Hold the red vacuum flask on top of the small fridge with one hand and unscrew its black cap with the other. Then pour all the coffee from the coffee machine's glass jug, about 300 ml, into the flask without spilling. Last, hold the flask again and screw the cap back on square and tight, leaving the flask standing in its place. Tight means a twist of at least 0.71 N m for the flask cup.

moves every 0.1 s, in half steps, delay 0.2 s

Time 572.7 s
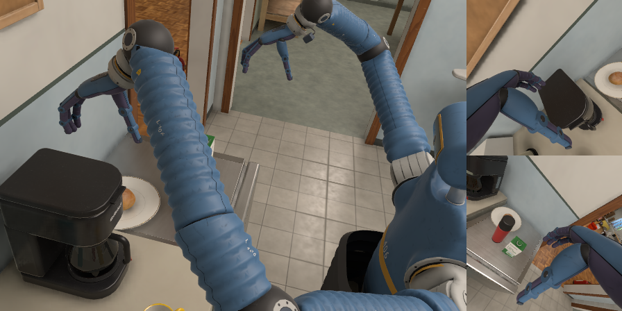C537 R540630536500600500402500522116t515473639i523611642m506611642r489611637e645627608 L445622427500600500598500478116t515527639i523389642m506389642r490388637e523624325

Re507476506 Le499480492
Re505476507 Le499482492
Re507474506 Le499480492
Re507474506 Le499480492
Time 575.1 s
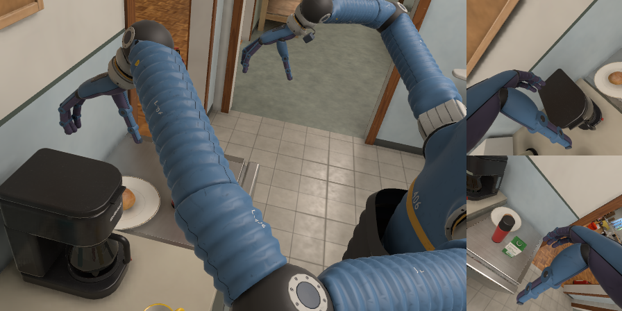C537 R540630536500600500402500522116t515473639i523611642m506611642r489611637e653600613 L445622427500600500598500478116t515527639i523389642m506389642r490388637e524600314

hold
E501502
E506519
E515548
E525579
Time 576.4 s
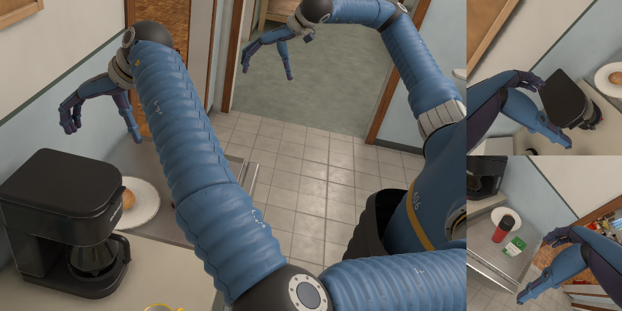C537 R540629536500600500402500522116t515473639i523611642m506611642r489611637e653600613 L445622427500600500598500478116t515527639i523389642m506389642r490388637e524600314

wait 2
R481510487500518500500t500503501i500497500m500497500r500497500 L513508506511496502500t500497501i500504500m500503500r500503500
R461526477500538502500t500506502i500493500m500493500r500493500 L527524515521494502500t500496502i500505500m500505500r500505500
R441540467502558502500t500509502i500490500m500490500r500490500e398442465 L534538520529490505500i500505500m500505500r500505500
R429546461502576500500i500495500m500495500r500495500e373432451 L539544525533488504500t500495502i500501500m500500501r500503500
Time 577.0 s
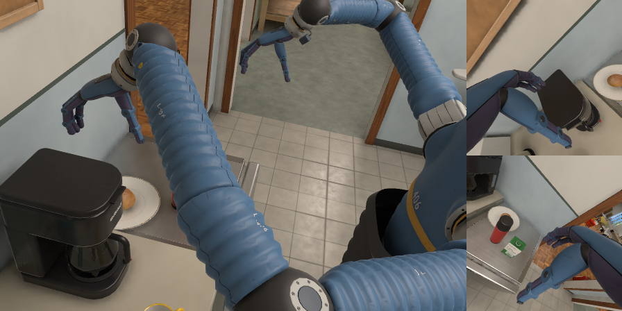C537 R536632535500600499406500535116t515476640i523607642m506608642r489608637e647597612 L448624429499600507598502480116t515524640i523393642m506392642r490391637e524603312

R425550457502590500500i500499500m500499500r500496500e348430431 L544546528536488505500t500498501i500501500m500502500
R425556459502600500500t500507501i500497500m500498500e339444417 L547552532536488505500i500501500
R425554461502604502500t500501500i500499500m500498500r500499500e340460406 L547548534538488505500
R428554463502606502500t500503501i500498500m500499500r500499500e343480402 L549548533537488503500t500501500
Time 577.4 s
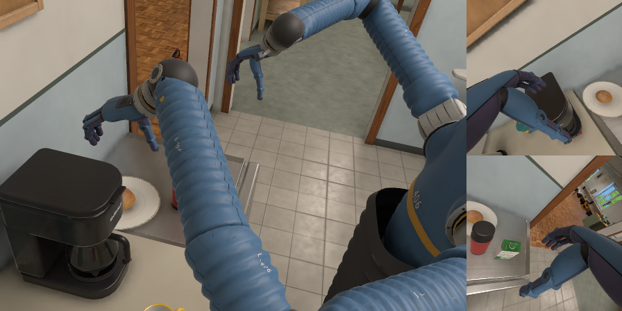C537 R520644527500600499444501583102t515484641i523601642m506602642r489601637e618583599 L456634437494595531599510491111t515521641i523395642m506395642r490394637e526612304

R428552463502606500500t500497500m500499500e352490396 L549550533535488503500
R426552463500606500500e370474382 L548550536536488505500
R426554463500606500500e385468375 L548552536536488505500
R426550463502604500500e393498388 L547552534538488505500
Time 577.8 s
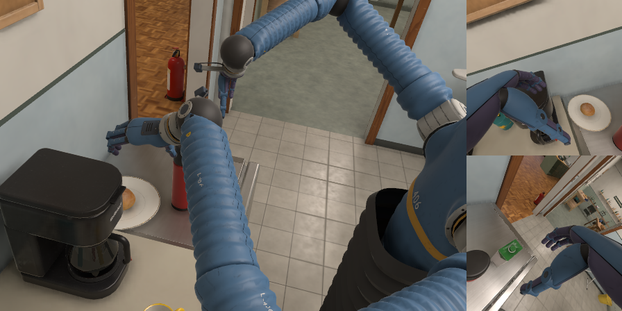C537 R504656519500600499519501598101t515484642i523600642m506600642r489600637e588578578 L465645446487584553599514503111t515522641i523395642m506396642r490394637e527624299

R428550463502600500500e400540411 L548550536538488505500
R430552466500592502500e413558429 L548554538536488505500
R438544475500574502500 L547552542536488505500
R452534481500554502500 L549552542536488505500
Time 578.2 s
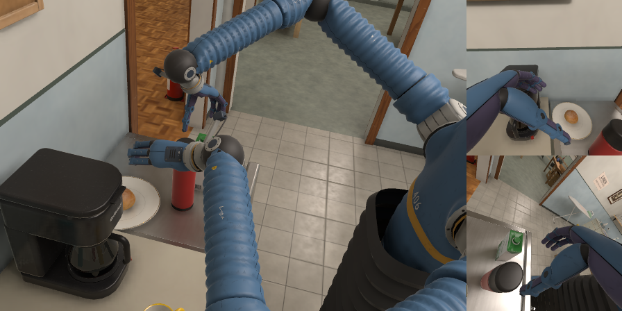C537 R488668511500600501580499560101t515483642i523600642m506600642r489600637e568582558 L474656453479566572598515516111t515522641i523395642m506396642r490394637e528639298

R475518488498528500500 L548552540536488505500
R495504497498510502500 L548554540536488505500e504606530
L549554542536488505500e507612537
L549554542536488505500e512616542
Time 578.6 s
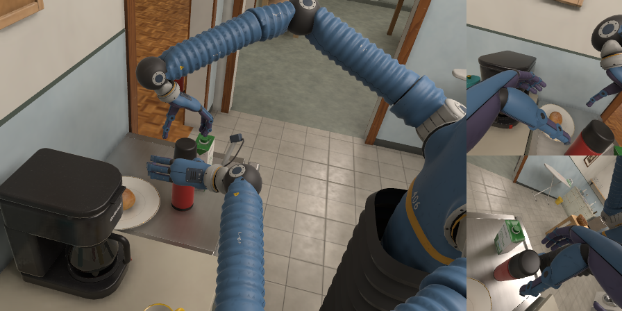C537 R480673508500600500593500537101t515483642i523600642m506600642r489600637e562588553 L483666462470545584595512528111t515522641i523395642m506396642r490394637e528660303

R502496502 L547556542538488505500e517618548
L545558544538488505500e523620555
L542566547536486505500e528624562
L538574550534488506500e535622567
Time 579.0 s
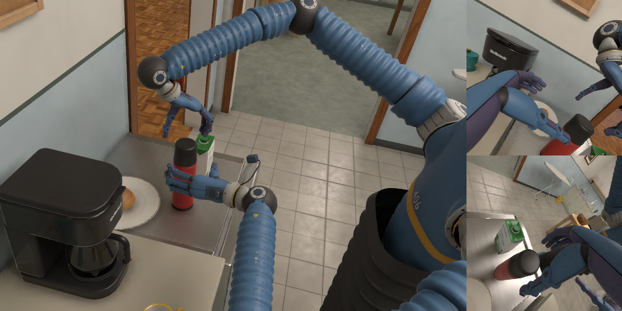C537 R481673508500600500593500538101t515483642i523600642m506600642r489600637e562588553 L493677471461521590592506538111t515522641i523395642m506396642r490394637e531684312

L526586552527490505500e537610564
L510596553519492503500e538596562
L495598550511496502500e547592556
L484594546e556590548
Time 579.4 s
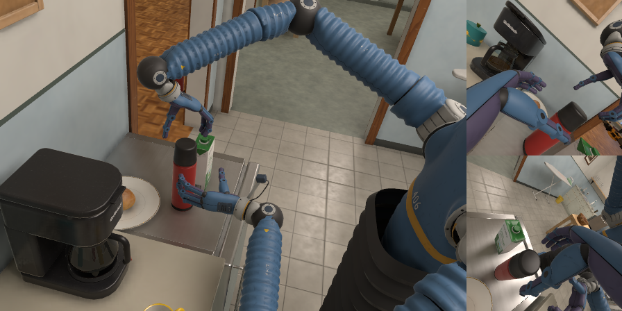C537 R481673509499600500593500538101t515483642i523600642m506600642r489600637e562588553 L497693481455502589589501545111t515522641i523395642m506396642r490394637e539706325

L482584536e555580542
L485566527e548564536
L493538516
hold
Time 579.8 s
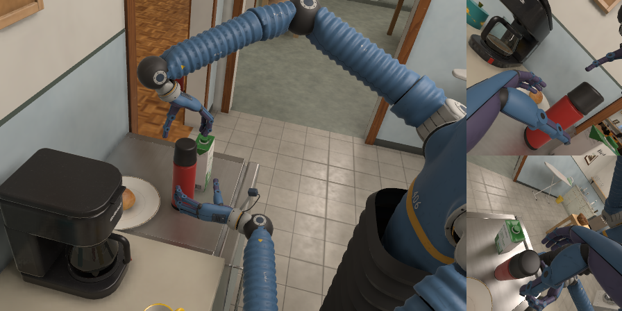C537 R481673509499600500593500538101t515483642i523600642m506600642r489600637e562588553 L494711490454500589589500546111t515522641i523395642m506396642r490394637e550723334

hold
hold
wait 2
R504494497 L502492500
hold
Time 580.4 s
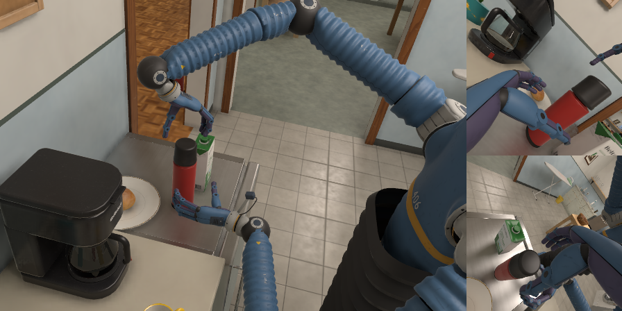C537 R481673509499600500593500538101t515483642i523600642m506600642r489600637e562588553 L494713490454500589589500546111t515522641i523395642m506396642r490394637e551724335

R504494499
hold
hold
L494502513e514518520
L485506529e528538541
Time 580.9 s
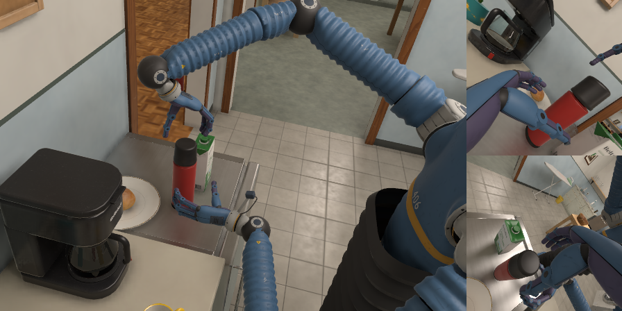C537 R481672509499600500593500538101t515483642i523600642m506600642r489600637e562587553 L494713490454500589589500546111t515522641i523395642m506396642r490394637e551724335

L478510543e538552560
L471510550e544556573
L470506557502498500500e547554585
L472500558e548548591
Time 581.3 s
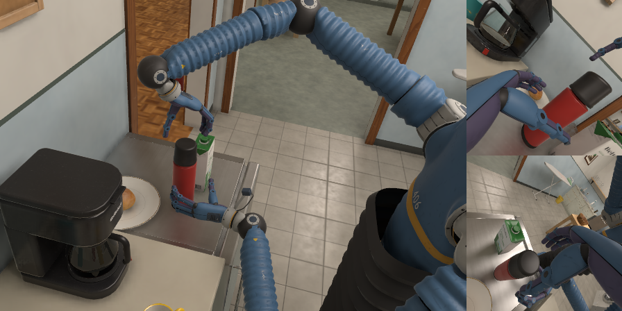C537 R481672509500600500593500538101t515483642i523600642m506600642r489600637e562588553 L489715499454500589589500546111t515522641i523395642m506396642r490394637e558734346

L477498559e551544594
L480496557e535530585
L487496547
L493496538t500498500i500502500m500502500r500502500
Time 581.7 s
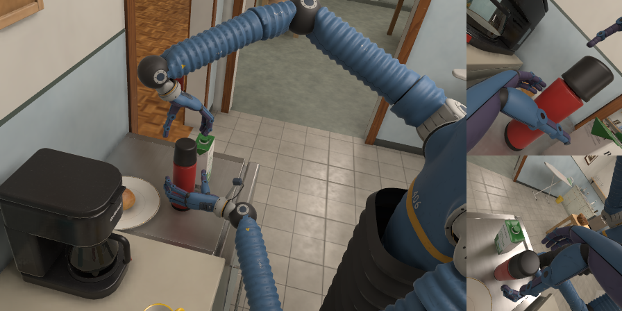C537 R481672509499600500593500538101t515483642i523600642m506600642r489600637e562587553 L483715512454500589589500546111t515522641i523395642m506396642r490394637e568742364

L497496527t500495500i500505500m500505500r500505500
L499496518i500505500m500505500r500505500
R503496495 Lt500493501i500505500m500505500r500505500
R503498495 Lt499493503i500505500m500505500r500505500
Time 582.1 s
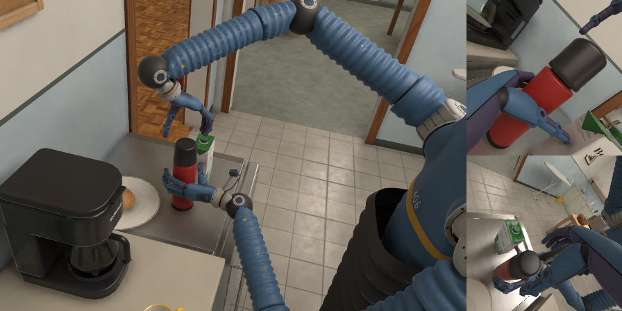C537 R481672509500600500593500538101t515483642i523600642m506600642r489600637e562587553 L482715518454499589589500546104t515519640i523400642m506400642r490399637e568743371

R500508498 L502496500t499491500i500505500m500505500r500505500
R498520498500498498500 Lt500494498i500505500m500505500r500505500
R498532498 Li500505500m500505500r500505500
R498538498 Lt500506501i500505500m500505500r500505500
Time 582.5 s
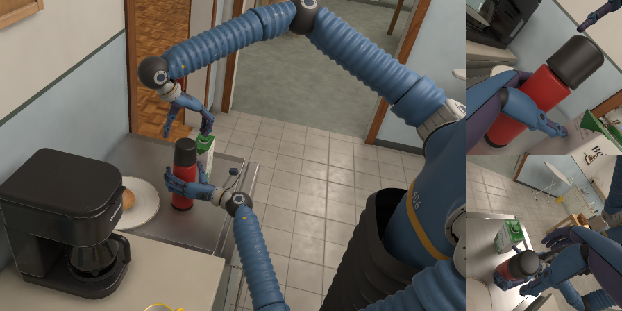C537 R481674509500600500593500538101t515483642i523600642m506600642r489600637e561589553 L482715519454499589589500546088t515509643i523405642m506405642r490404637e568743371

R500538498 Lt500510500i500505500m500505500r500505500
R503538495 Li500499500m500505500r500505500
R504532497 Lt500505497i500498500m500505500r500505500
R504524497e490514492 Lm500505500r500505500
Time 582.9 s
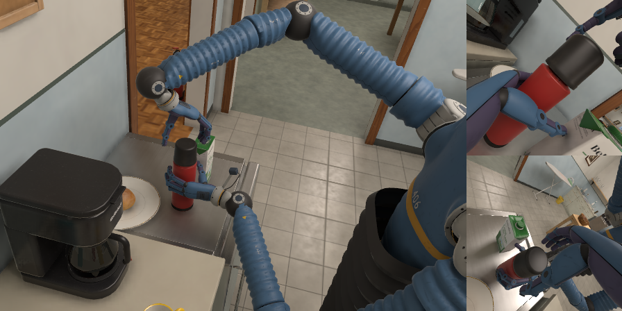C537 R480682509501600500592500538101t515483642i523600642m506600642r489600637e560594553 L482715519454500589589500546087t515513643i523411642m506412642r490410637e568743371

R502518498 Lm500505500r500505500
R501512496 Lm500505500r500505500
R502506498 Lm500505500r500505500
Lm500505500r500505500
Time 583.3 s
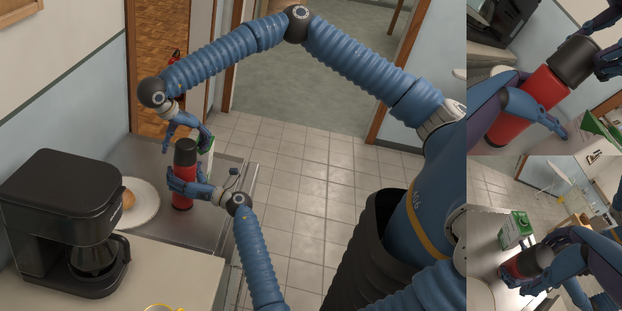C537 R480688509500600500592500538101t515483642i523600642m506600642r489600637e559596553 L482715519454499589589500546086t515515641i523409642m506418642r490417637e568742371

Lm500505500r499500500
Lm500505500r500499500
Lm500505500
Lm500505500
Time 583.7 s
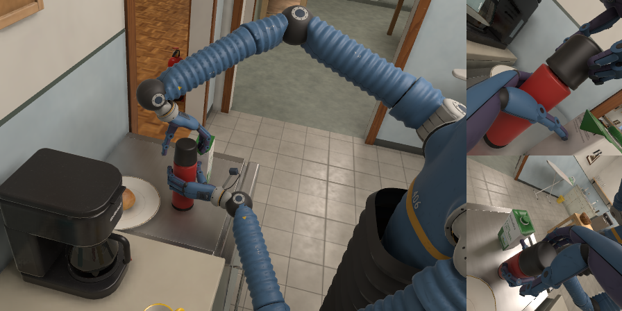C537 R480689509500600500592500538101t515483642i523600642m506600642r489600637e559596553 L482715519454499589589500546083t515515641i523409642m506425642r489420637e568742371

Lm500505500
Lt500495503i500503500m500501500r500501500
Lt500478505i500511499m500503498r500502500
Lt501460506i499520498m500507497r500505499
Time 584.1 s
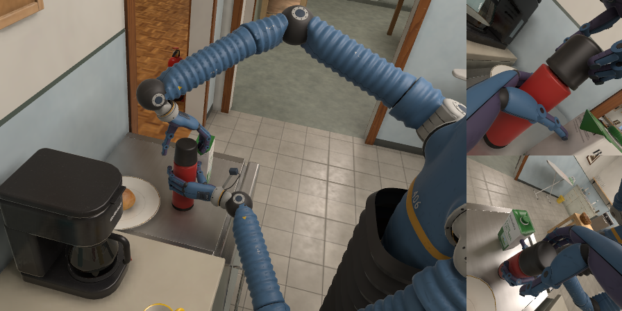C537 R480689509500600500592500538101t515483642i523600642m506600642r489600637e559596553 L482715519454499589589500546080t515515642i523409642m506430642r490419637e568742371

Lt502451502i498523497m500511496r500506499
Lt501461500i499519497m500514495r500507499
Lt501465498i499520497m500516494r500508499
R501496496 L499498494i499520498m500516495
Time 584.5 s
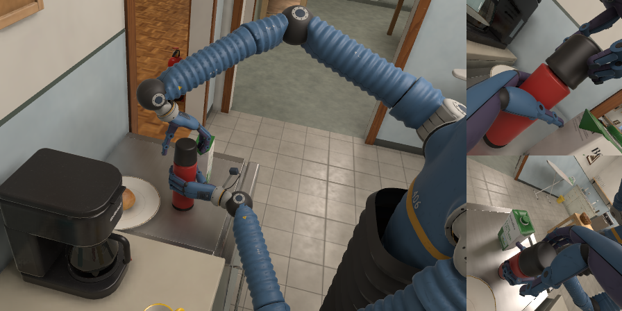C537 R480689509500600500592500538101t515483642i523600642m506600642r489600637e559596553 L482715519454499589589500546053t515492647i522419640m506430641r490421637e568743372

hold
Li499519499r500507499
hold
hold
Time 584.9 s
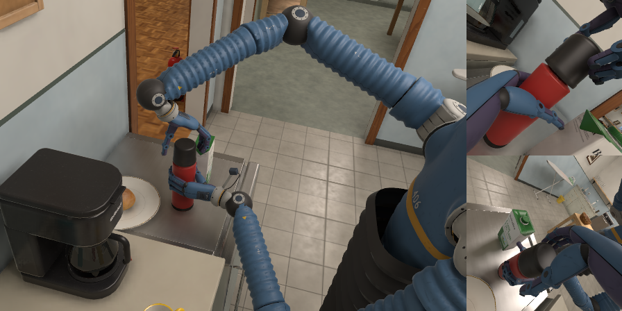C537 R480689509500600500592500539101t515483642i523600642m506600642r489600637e558596552 L482715519454499589589500546060t515499645i522418640m506430641r490421637e568743371

R501496496t500503500i500497500m500497500r500496500
R501496494t500504500i500495500m500495500r500495500
Ri500495500m500495500r500495500
Rt500502502i500495500m500495500r500495500
Rt500502501i500495500m500495500r500495500
Rt500501502i500495500m500495500r500495500 Lt500460500m500516495
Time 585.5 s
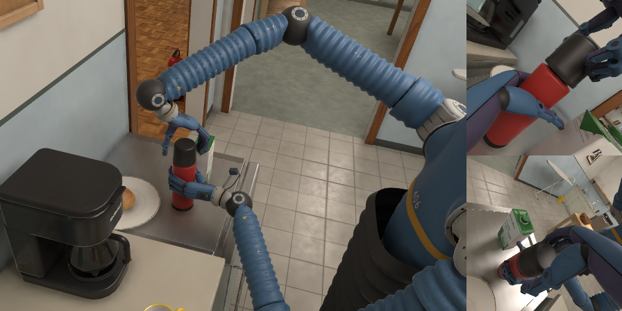C537 R480689508500600500592500539092t515487642i523594642m506595642r490595637e558596552 L482715519454499589589500546060t515499645i522418640m506430641r490421637e568743371

Ri500495500m500495500r500495500
Rt500505498i500501500m501500500r500495500
Rt500502500i500501500m500501500r500495500
R501496496t500498498r500495500
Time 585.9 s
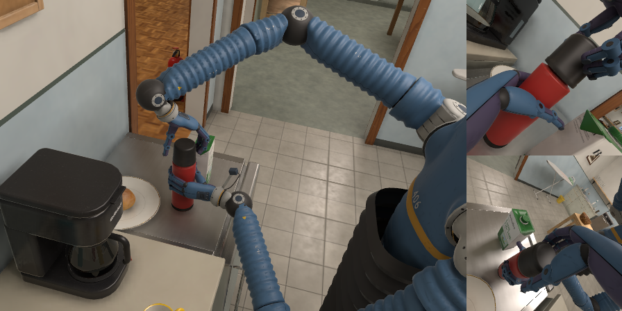C537 R480689508500600500592500538087t515488644i523590642m506590642r490588637e558596552 L482715519454500589589500546061t515500645i522417640m506430641r490421637e568742371

Rt500499501m500499500r499500500
Rt500517504i499490500m500494500r500501500 L502498498500500500500
R502496498500490500500t500537505i499480498m500489498
R503496495500478500500t501549502i498473496m500486497
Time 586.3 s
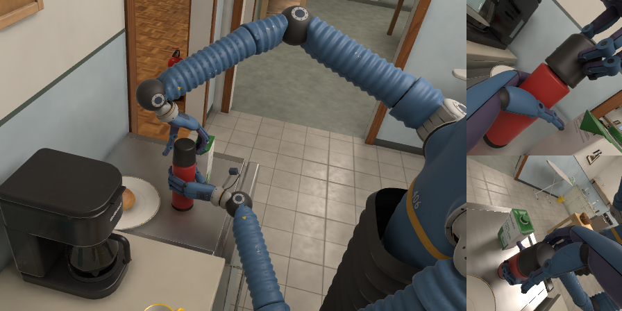C537 R480689508500600500592500539087t515489643i523591642m506591642r489585637e558596552 L482715519454500589589500546061t515500645i522417640m506430641r490421637e568742371

R503496493500464500500t501543501i498473496m500485497
R503496493500452502500t498540500i499470495m501483497r500493499
R505496493500438502500t494536499
R505496495502424502500t489536499i501468495r501497500e508478498 L504496497
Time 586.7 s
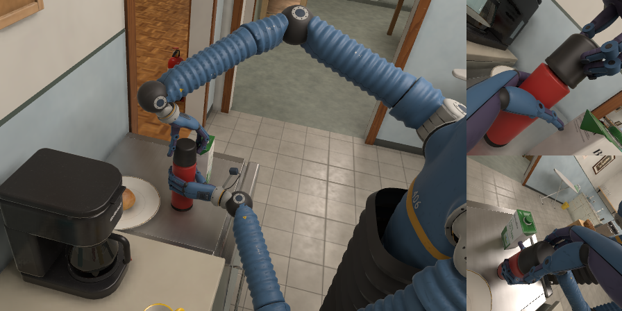C537 R480689507501600499584500554071t522505647i521591642m504591642r489585637e558595552 L482716519452500588588500548061t514500645i523417640m506429641r490420637e568743372

R507496495502408502500t486538500r501502500
R507496495500396502500t485540500e524468518
R509496494500392502500t492539501i500469495r500493499e532468530
R511498496499394504500t502538501i498470495r500492499e541472543
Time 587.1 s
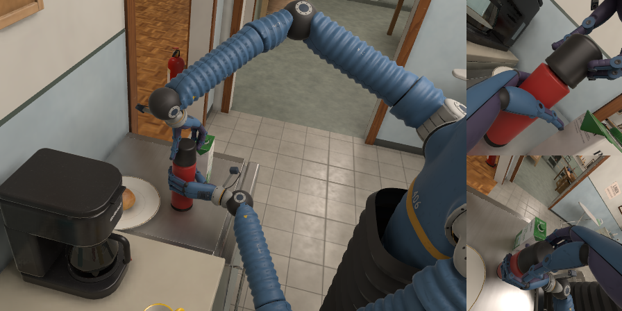C537 R481689507502600500534500594076t510501645i523591643m506593643r490588637e562589554 L482715519452500588588501548061t514500645i523417640m506429641r490420637e569743372

R512496498498396502500t507538501m500480496
R512498498498396500500
R510498500498398500500t507540502
R510498500496398501500e564528588
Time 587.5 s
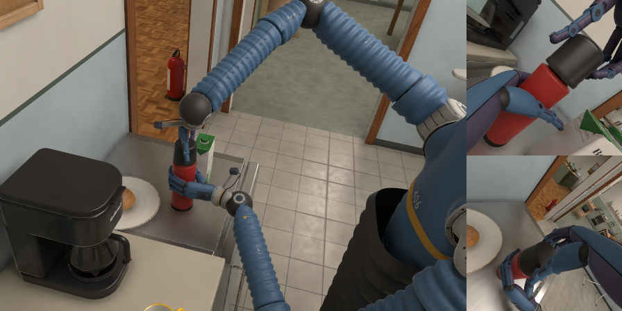C537 R483689506501600501460500591078t510498644i524591643m506592643r489586637e571583564 L482715519453500588588500547061t514499645i523417640m506429641r490421637e568742372

R509498502496398501500e567550597 Lt502460501
R507498505496398501500e568548589
R507498505496402501500t505540502r500493500
R505498505496406501500
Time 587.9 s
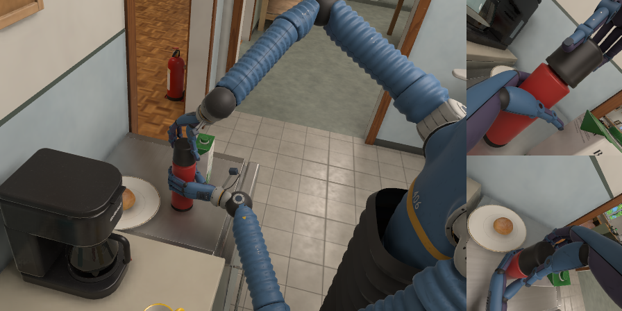C537 R484688507501600501412500548077t513500645i524591642m506592643r489586637e585589581 L482715518453500589589500547060t514499645i523417640m506429641r490421637e568742371

R503498504496416499500
R502498502498426498500i497469495r500496500e527514525
R500498502498434498500
R500498500498444498500
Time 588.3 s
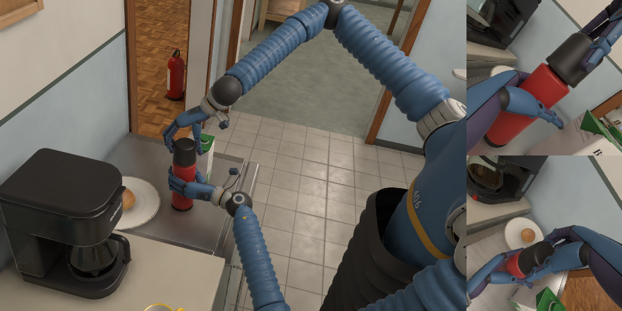C537 R485688509500600501401500485072t515504647i523591642m506591642r489585638e595593590 L482715518453500589589500547059t515498646i523417640m506429641r490421637e568742371

R500498502498454498500t501527501i499477497m500486498r501497500
R502498500498472498500t500509501i500492500m500495500r500499500
Rt500500501i500501500m500501500r500501500
Rt500501500
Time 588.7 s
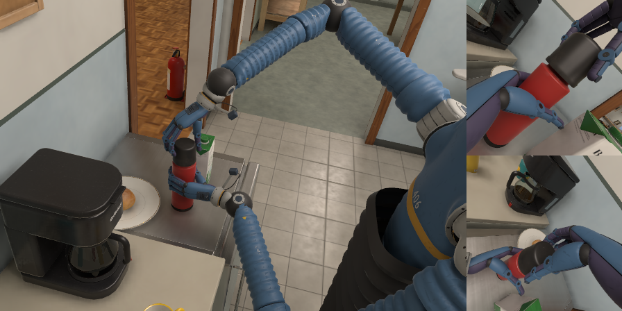C537 R484688510499600500414500449074t515502646i523591643m506592643r489585638e597597593 L482715518453500589589500547059t515498646i523417640m506429641r490421637e568743371

Rt500502498i500501500m500501500r500501500
Rt500501498i500501500m500501500r500501500
Rt500500499i500502500m500503500r500503500
Rt500492500i500507500m501507500r500509500
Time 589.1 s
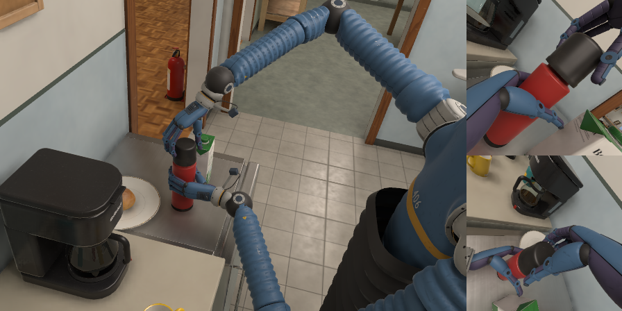C537 R485688509500600500415500448082t515497644i523593643m506594643r489586638e597598593 L482715518453500588588500547059t515497646i523417640m506429641r490421637e568743371

Rt500483497i500512499m501512499r501516499
Rt501479494i500512499m500511499r501519499
Rt500485496i500510500m500510500r501515500
Rm500505500
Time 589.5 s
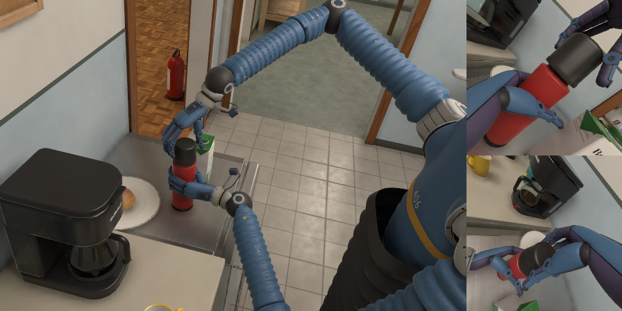C537 R485689509500600500415500448105t515484642i523604642m506604642r489600637e597598593 L482715519454500589589500546059t515498646i523417640m506429641r490421637e568743371

Rr500503500
hold
hold
Rt500499500
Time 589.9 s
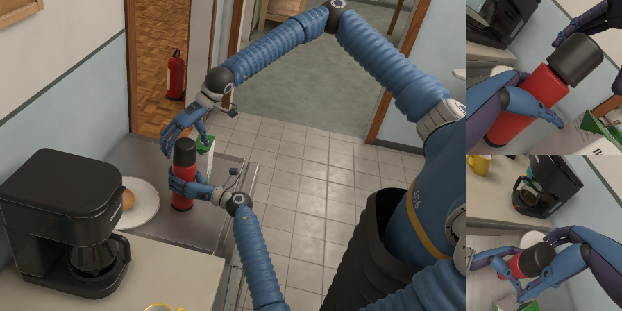C537 R485688509500600500415500448116t515473639i523611642m506611642r490611637e597598593 L482715519454500589589500546060t514498645i523417640m506429641r490421637e568743371

Lt500463500i499520499
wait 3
R502494498500502500500t500508503i500498500m500498500r500498500
R501496496500520500500t500509503i500495500m500495500r500495500e494480489
R503498493500540500500r500495500
R504496489502556500500t500503500i500496500m500495500r500495500e487508494
R502496489502564500500i500496500m500495500r500495500e483558509
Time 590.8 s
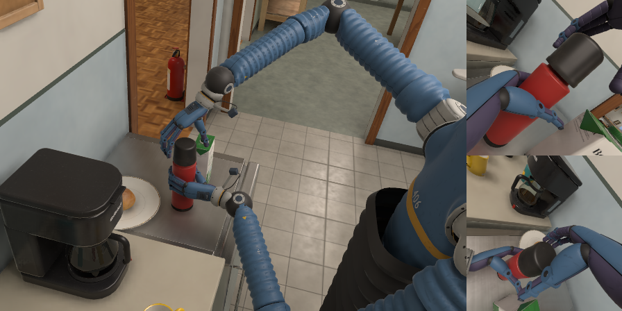C537 R484688509500600500410500456112t515481641i523607643m506607642r490608637e596594591 L482715519454500589589500546060t514498645i523417640m506429641r490421637e568743371

R501498494500572502500i500496500e477570506
R499498494500584502500t500501500i499500500m500499500
R498496490502594500500t500499500i500498500m500499500
R497496486502598500500
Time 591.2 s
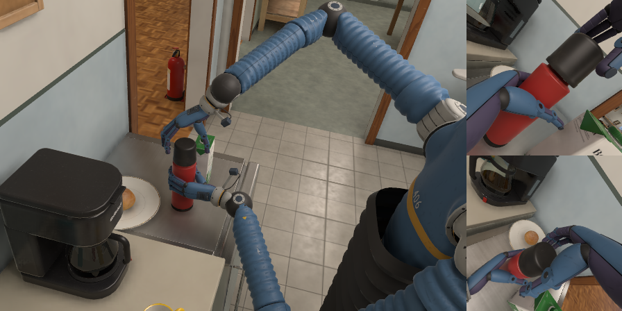C537 R485689508500600499400500504105t515482641i523603642m506602642r490602637e592603591 L482715519454500589589500546060t514499645i523417640m506429641r490421637e568742371

R498498488502600500500t500499500
R496496491504600499500
R495496493504600497500e426490422
R495498495502600498500e432488421
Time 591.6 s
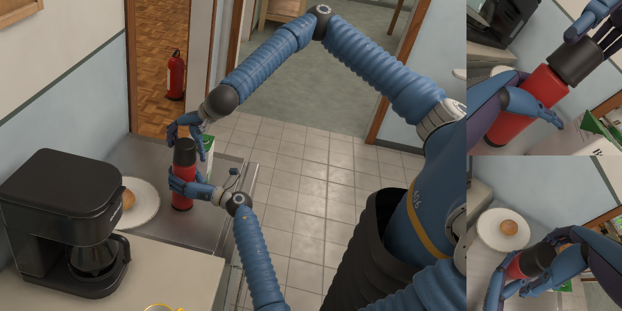C537 R484688507500600499428501569105t515481641i523601642m506601642r490602637e578602579 L482715518454500589589500546060t514499645i523417640m506429641r490421637e568743371

R495496497502600498500
R495496497502600498500e444498429
R496498499502600498500e450470420
R496496499502600498500e457472427
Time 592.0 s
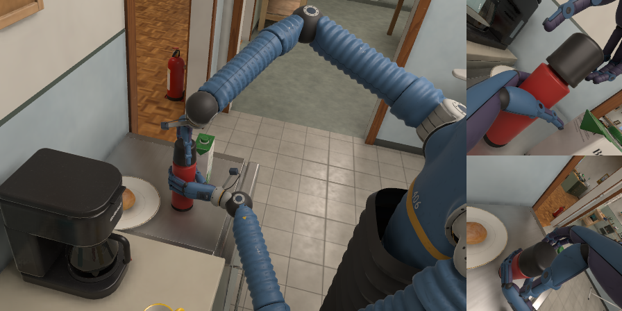C537 R482688506499600499492501600105t515482641i523601642m506601642r490602637e566600566 L482715519453500589589500547060t514499645i523417640m506429641r490421637e568743371

R496494499502600498500 Lt501463501m499517495
R496496503500600498500e471518465
R497498505500596498500t500502500i500499500m500498500r500498500
R499496504500578498500t500505500i500496500m500495500r500495500
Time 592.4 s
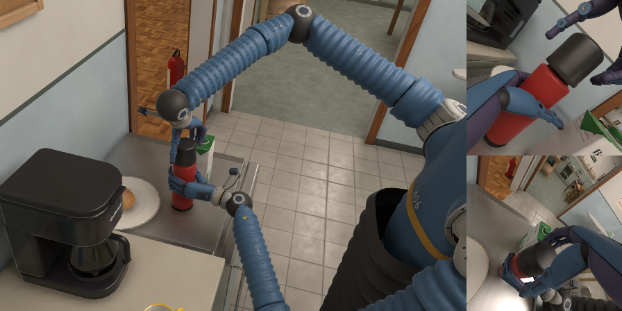C537 R481688507499600500561500579105t515482641i523601642m506601642r490602637e560597555 L482715518454499589589500546060t514498645i523417640m506429641r490421637e568743371

R502496502500554498500t500505500i500496500m500495500r500495500
R502496500498528498500t500504502i500496500m500495500r500495500
Rt500504501i500496500m500495500r500495500
Rt500503500i500496500m500495500r500495500
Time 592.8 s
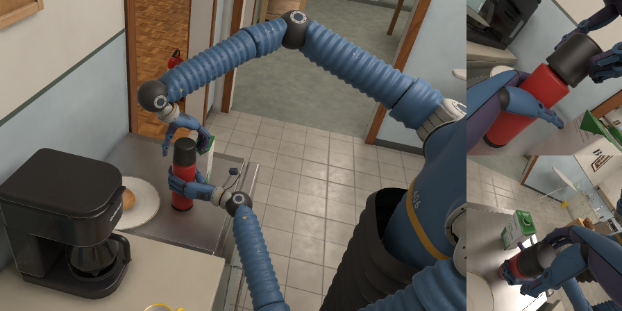C537 R480688508500600501592500540095t515487641i523597642m506597642r490597637e558601555 L482715519454500589589500546059t514497646i523417640m505429641r489421637e568742371

Rt500504499i500496500m500495500r500495500
Rt500500499i500495500m500495500r500495500
Rt500501499i500495500m500501500r500495500
Rt500504498i500500499m500501500r500495500
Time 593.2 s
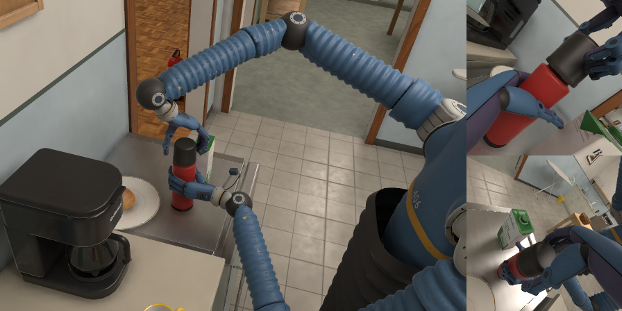C537 R480688508501600500592500538086t515491642i523592642m506592642r490591637e558601555 L482715518454499589589500546059t514497646i523417640m505429641r489421637e568742371

Rt500507499i500501500r500495500
Rt500508504i499494500m500497500r500499500
Rt500524507i499482499m500490499r500497500
Rt501541506i498472497m500484498r500496500
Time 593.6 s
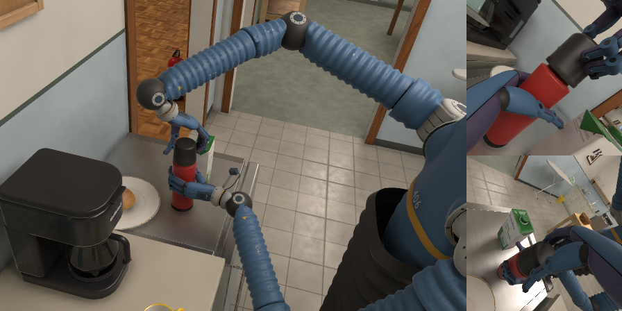C537 R480688508501600500592500539083t515493643i523591642m506592642r490585637e558601555 L482715519454500589589501546059t514497646i522417640m505429641r489421637e568742371

Rt501543502i498470495m500484497
Rt501539500i498470495m500483497r500498500
R502496498500500502500t501537500
R502496498500498502500t501538501r500497499e497498493
R503496495500490502500r500495499
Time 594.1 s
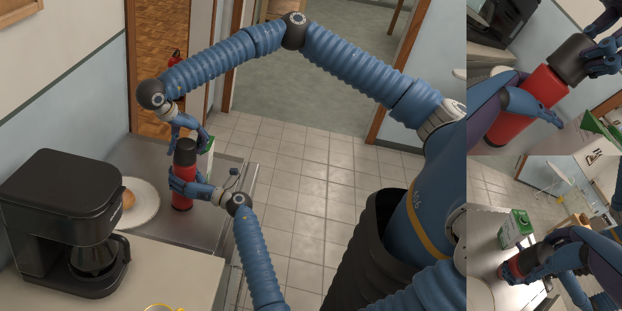C537 R480688508501600500592499539076t515500645i524590642m506591642r490585638e558601555 L482715519454499589589501546059t514498646i523417640m505429641r489421637e568742371

R503496495500478502500
R503496493498464502500
R503496493498450502500r500497500
R505496493500438502500
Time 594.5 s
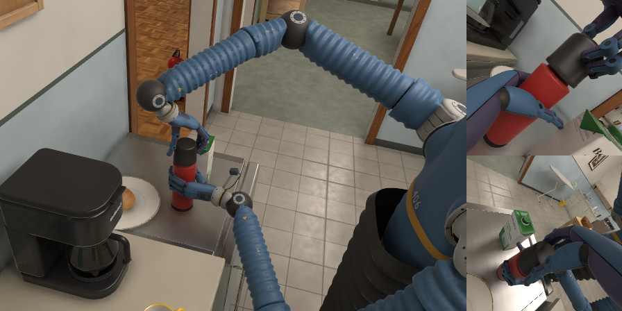C537 R480688508501600500585499552076t515500645i524590642m506591642r489585637e558599554 L482715519453499588588501547059t514498646i523417640m505429641r489421637e568743371

R507496493500426502500e509478502
R507496493498414502500t501537502r501495500e516472511
R509496492498404502500e525472524
R509496494498400502500e533476534
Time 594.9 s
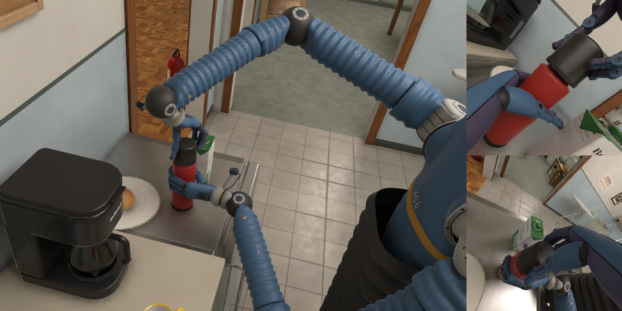C537 R481688507501600500555499584076t515500645i524591642m506592643r489585638e561594555 L482715519453499588588501547059t514497646i523417640m505429641r489421637e568743371

R509496496498398502500t501536500r500498500e541478545
R510496498498398502500e547484554
R510496498498398500500e553492563
R510496500496398501500t502536501r501496499e558500568
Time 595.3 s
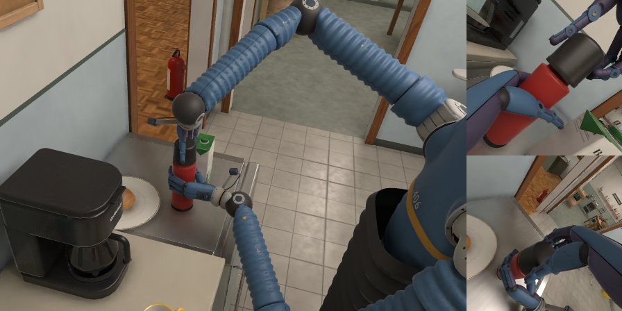C537 R482688506501600501484499599075t515501646i524590642m506591643r489585638e569588563 L482715519453500589589501547059t514497646i523417640m505429641r489421637e568743371

R510498500496398501500
R509498502496400501500 Lt501465500i499521499r501508498
R507498505496400501500e565526571
R505498505496402499500
